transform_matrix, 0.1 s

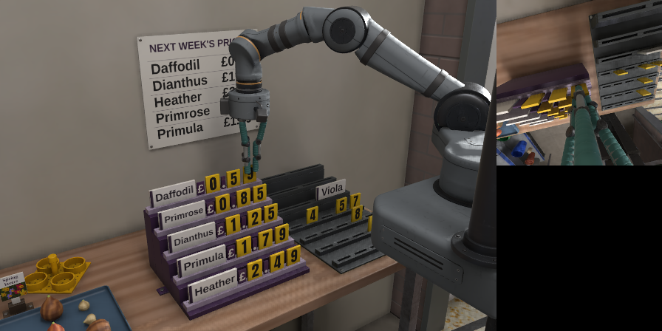R 574 164 206, 1 0 -100, 50 -86 0, 11. Base. Camera -351 717 623, 80 -48 -36, -52 -86 -2
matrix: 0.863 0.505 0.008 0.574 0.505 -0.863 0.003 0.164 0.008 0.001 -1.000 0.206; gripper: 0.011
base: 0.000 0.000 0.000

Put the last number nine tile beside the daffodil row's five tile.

matrix: 0.864 0.504 0.006 0.574 0.504 -0.864 0.009 0.164 0.010 -0.005 -1.000 0.203; gripper: 0.022
